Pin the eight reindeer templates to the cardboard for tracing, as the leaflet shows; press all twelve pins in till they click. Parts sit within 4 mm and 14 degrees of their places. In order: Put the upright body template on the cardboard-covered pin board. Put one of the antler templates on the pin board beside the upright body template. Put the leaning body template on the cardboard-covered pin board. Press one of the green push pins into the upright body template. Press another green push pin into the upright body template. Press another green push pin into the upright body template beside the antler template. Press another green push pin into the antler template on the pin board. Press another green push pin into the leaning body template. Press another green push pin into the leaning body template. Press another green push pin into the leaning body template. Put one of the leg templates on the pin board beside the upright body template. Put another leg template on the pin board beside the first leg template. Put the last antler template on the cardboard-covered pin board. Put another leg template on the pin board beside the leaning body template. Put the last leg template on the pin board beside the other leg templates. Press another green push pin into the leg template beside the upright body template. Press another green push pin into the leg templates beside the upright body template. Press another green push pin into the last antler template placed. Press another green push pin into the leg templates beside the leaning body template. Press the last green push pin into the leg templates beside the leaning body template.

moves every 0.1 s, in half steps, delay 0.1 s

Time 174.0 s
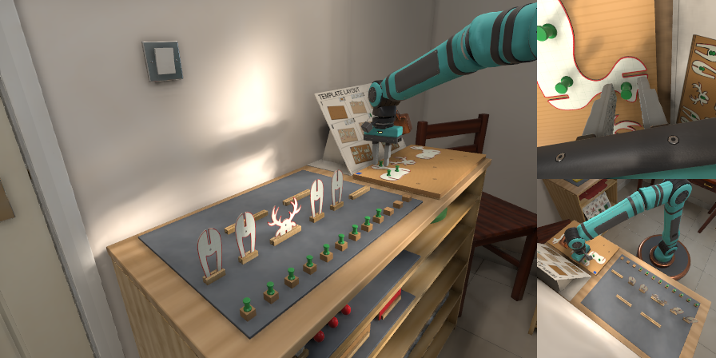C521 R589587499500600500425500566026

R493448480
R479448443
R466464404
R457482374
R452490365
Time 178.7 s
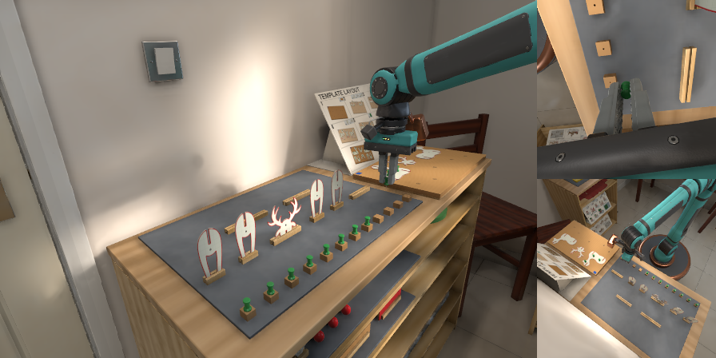C521 R572576436500600499425500566011

R577502626
R577502626
R575502626
R575502624
R575502624
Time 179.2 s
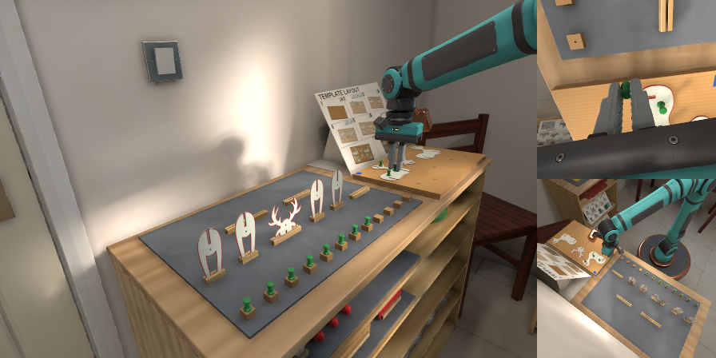C521 R587577462500600499425500566011

R575502626
R575502626
R575502626
R575502624
R575504624
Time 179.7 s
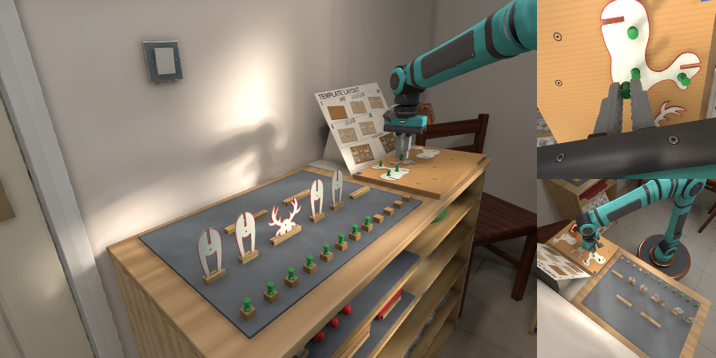C521 R602577487500600499425500566011

R573504624
R560516601
R540532568
R520534533
R507522512
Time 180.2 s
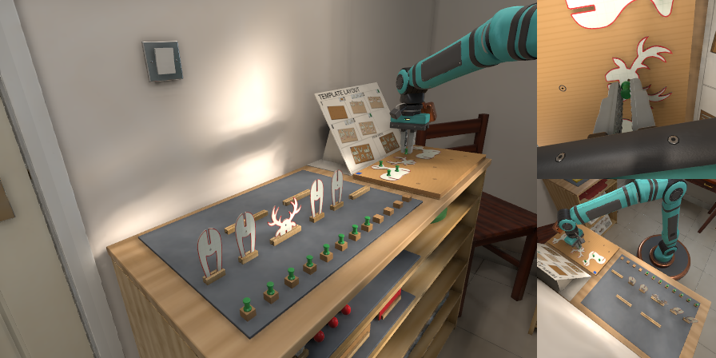C521 R613582506500600499425500566011

hold
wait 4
R498496496
hold
hold
hold
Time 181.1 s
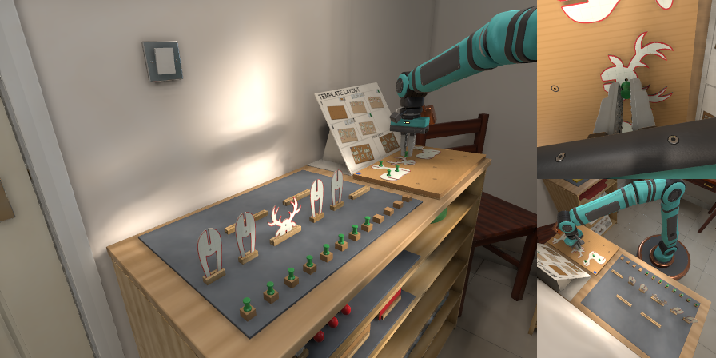C521 R613583507500600500425500566011

hold
R500500498
R500502498
R500506498
R500508498
R500512498
R500512498
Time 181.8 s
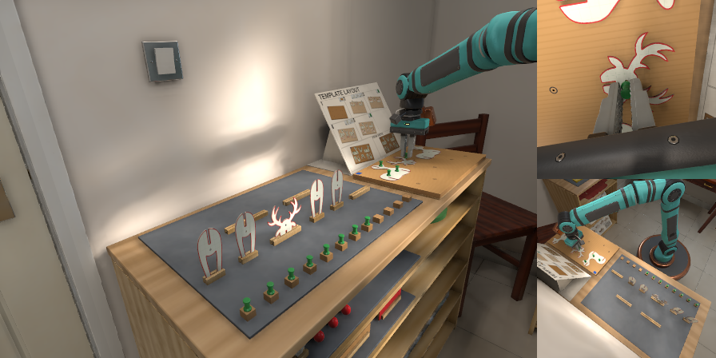C521 R613585507500600500425500566011

R500512496
R502512496
R502514496
R502516496
R502508496
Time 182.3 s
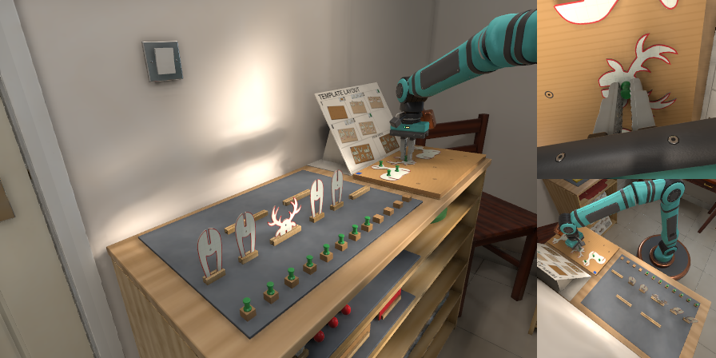C521 R614588507500600500425500566011

R500498496
R500496496
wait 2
R502486498
R502476498
R500466498
R500464496
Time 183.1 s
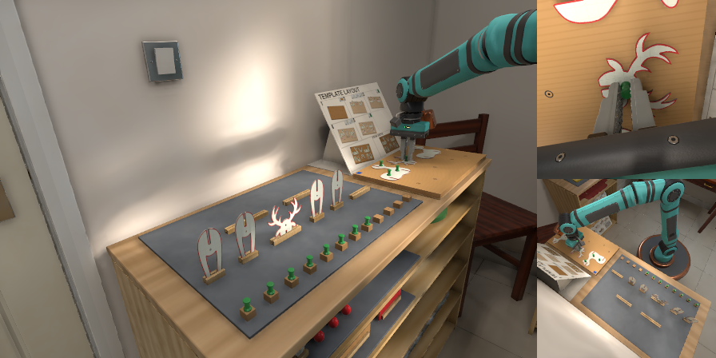C521 R614586507500600500425500566011

R498470496
hold
hold
hold
R500490498
hold
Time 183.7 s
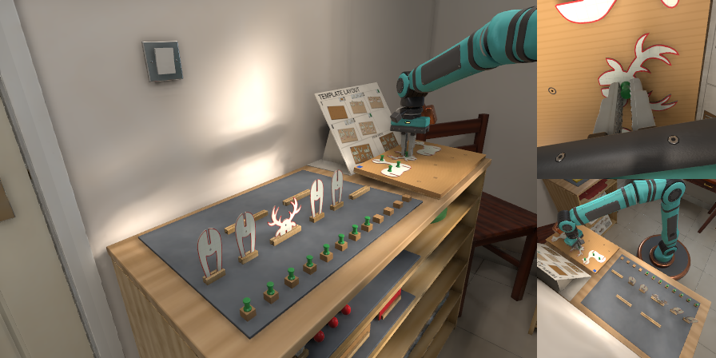C521 R614583506500600500425500566011

R500492498
R500498498
R500504498
R500508498
R500510498
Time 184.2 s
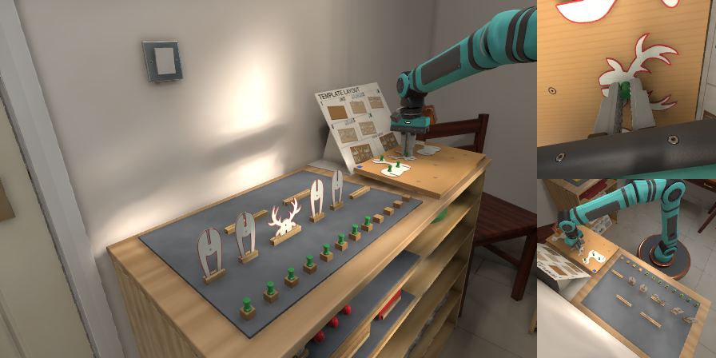C521 R614583507500600500425500566011

R500510498
R500508496
R500508496
R500508496
R500510498
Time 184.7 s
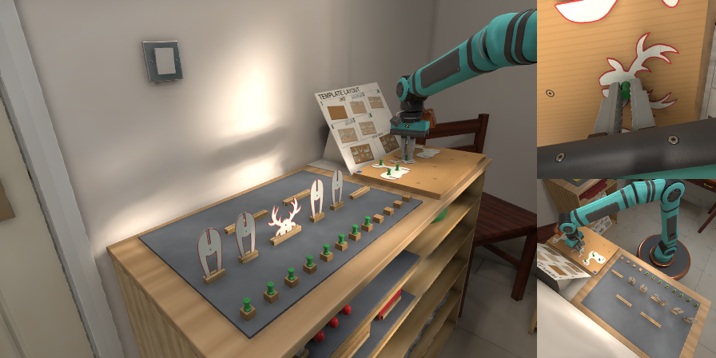C521 R614586507500600500425500566011

R500508498
R500502498
R500498498
R500496498
hold
hold
R500494498
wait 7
R500496498500500500515
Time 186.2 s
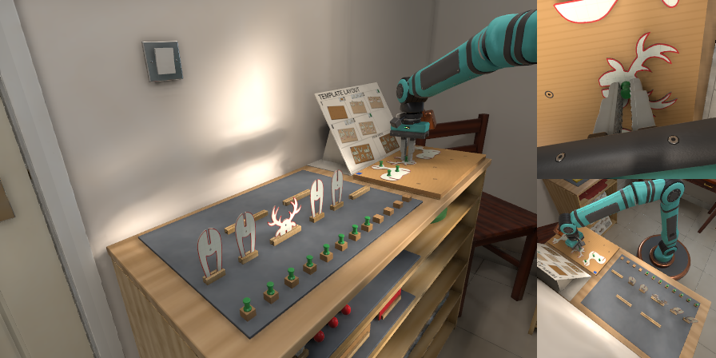C521 R614587507500600500425500566011

hold
hold
hold
R498496496
R498474494
R493452486
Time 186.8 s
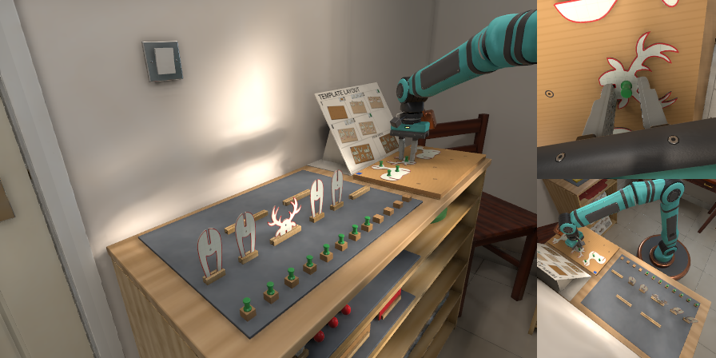C521 R614587507500600500425500566026

R473446455
R449460419
R429480388
R421492374
R418496370
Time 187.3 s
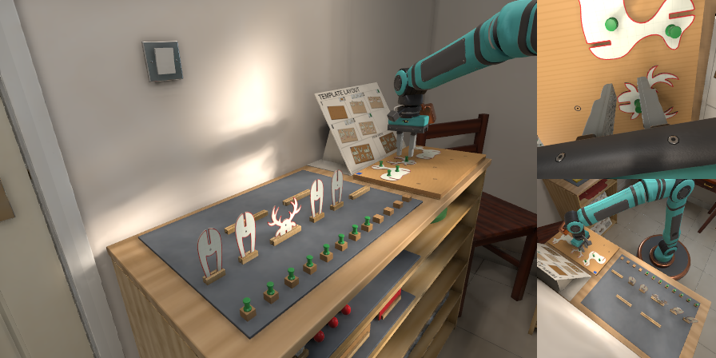C521 R604580491500600500425500566026

R418496370
R418496370
R418496370
R418498370
R418498370
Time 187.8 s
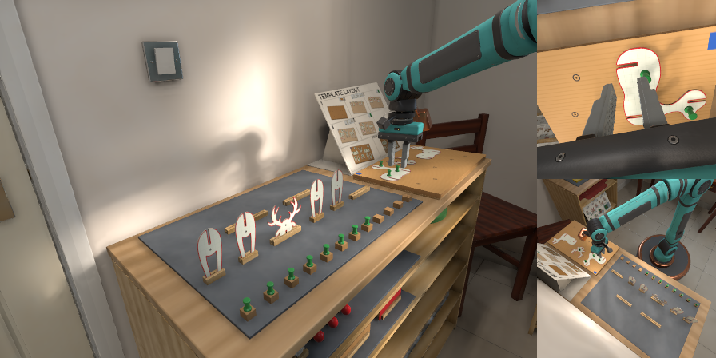C521 R588580466500600500425500566026

R418498370
R418496370
R418496369
R418496369
R418498370
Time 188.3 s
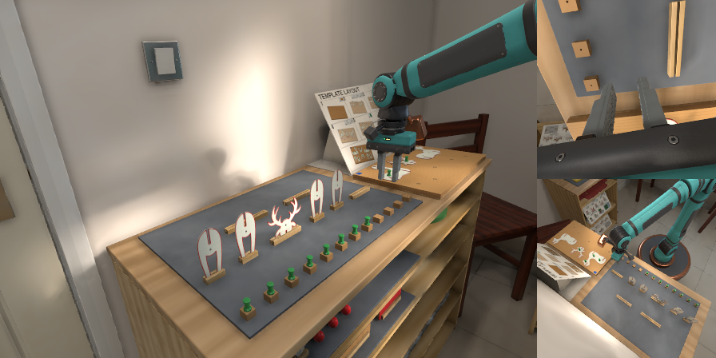C521 R572579440500600500425500566026

R418498370
R418498370
R420498370
R423506378500500502500
R432518390
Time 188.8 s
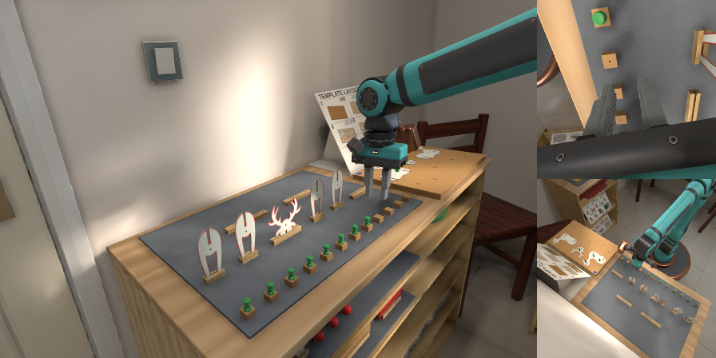C521 R555580414501600500425500566026

R449536419
R469550452
R487544479
hold
hold
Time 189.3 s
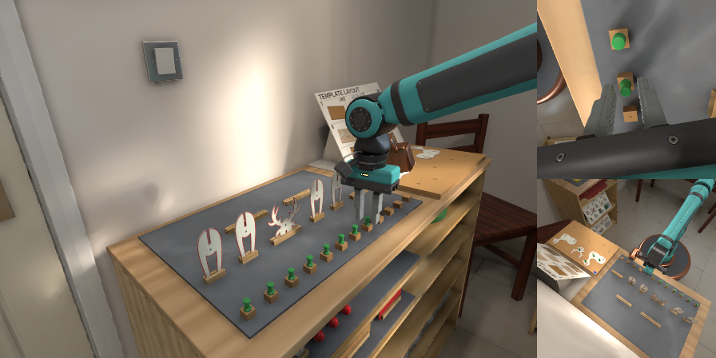C521 R549587404500600500425500566026

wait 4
R502500500
R502500502
hold
R502498500
hold
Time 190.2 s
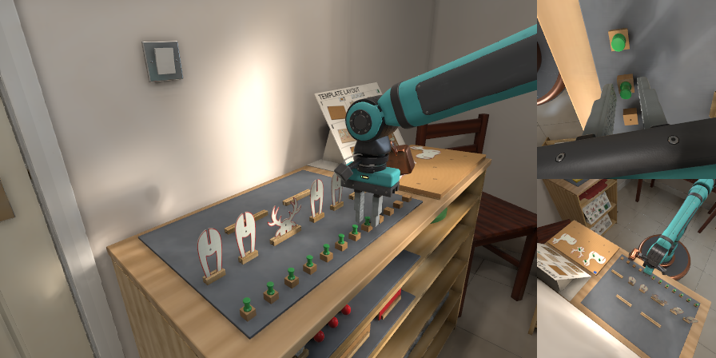C521 R549588404500600500425500566026

hold
R502498498500500500474
hold
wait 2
R500488500
R500470500
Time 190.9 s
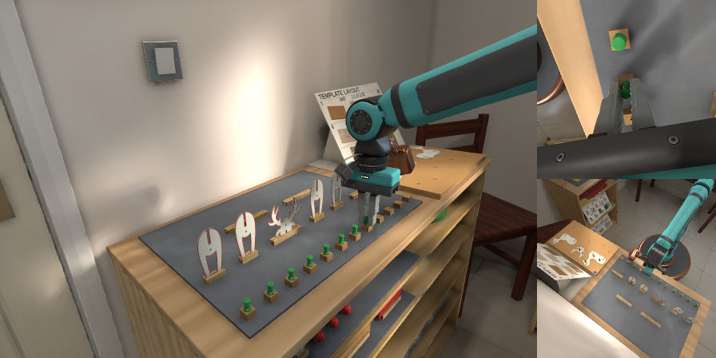C521 R549588404500600500425500566011

R502448502
R506430506
R521432525
R545450557
R567474588
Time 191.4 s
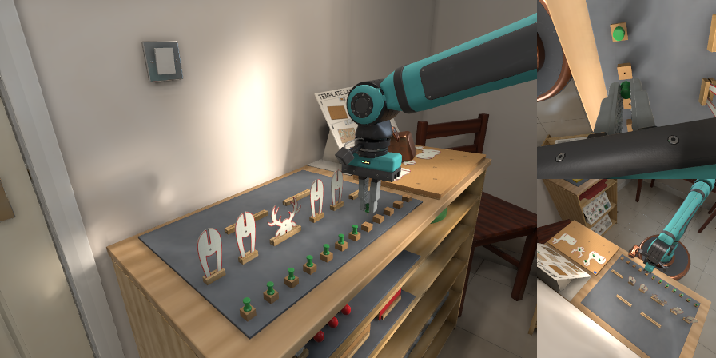C521 R550577406500600500425500566011

R582492607
R587498615
R589502617
R589502619
R591502619
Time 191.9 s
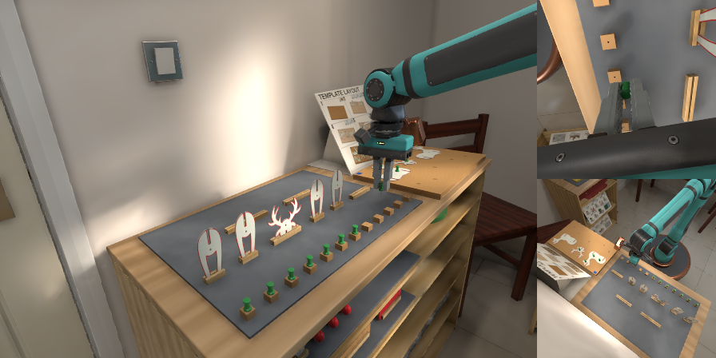C521 R564576425499600499425500566011

R591502617
R591502617
R589502617
R589502617
R589500619
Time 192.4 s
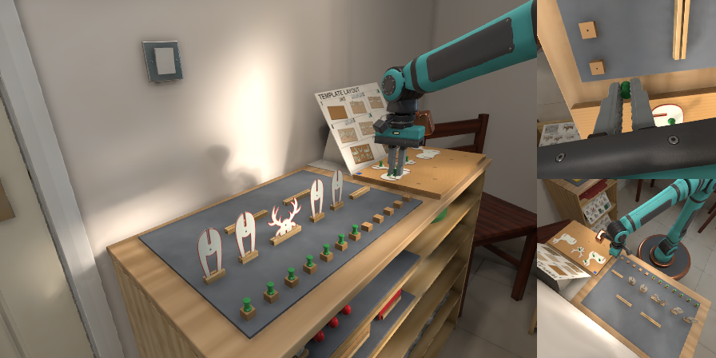C521 R584576451499600500425500566011

R589500619
R589502617
R589502617
R589502617
R589502617
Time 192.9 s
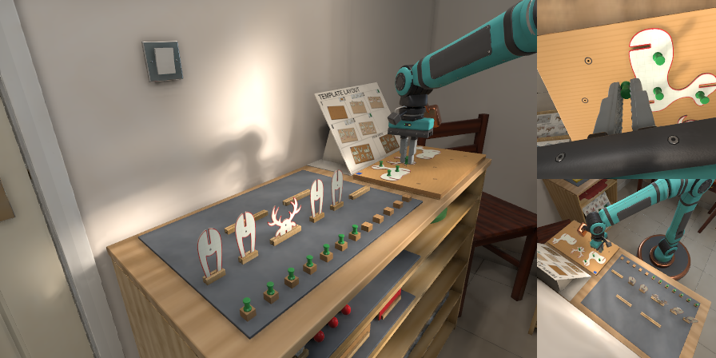C521 R600577473499600500425500566011

R587502617
R587502617
R587502617
R587502617
R587502617
